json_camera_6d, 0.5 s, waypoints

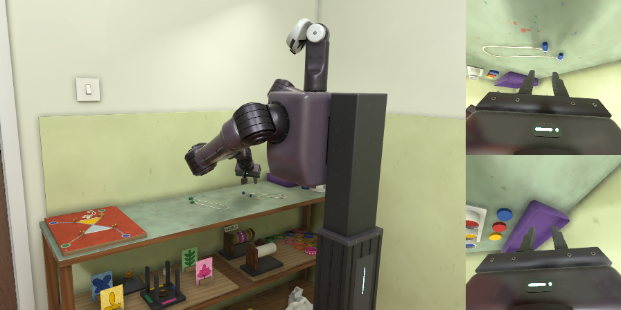R 297 59 1857, -15 67 72, -93 -34 12, 34. L 87 123 1722, 19 57 80, -96 -7 27, 35. Base. Camera 525, 2 -98 -19
{"right": {"position": [0.297, 0.059, 1.857], "rotation": [-0.330, 0.656, -0.678, -0.932, -0.340, 0.125], "gripper": 0.034}, "left": {"position": [0.087, 0.123, 1.722], "rotation": [-0.212, 0.818, -0.534, -0.959, -0.070, 0.273], "gripper": 0.035}, "base": [0.000, 0.000, 0.000]}

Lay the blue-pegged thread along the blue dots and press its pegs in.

{"right": {"position": [0.297, 0.059, 1.857], "rotation": [-0.330, 0.657, -0.678, -0.932, -0.339, 0.125], "gripper": 0.034}, "left": {"position": [0.086, 0.187, 1.730], "rotation": [-0.130, 0.825, -0.549, -0.986, -0.048, 0.161], "gripper": 0.032}, "base": [0.000, 0.000, 0.000]}
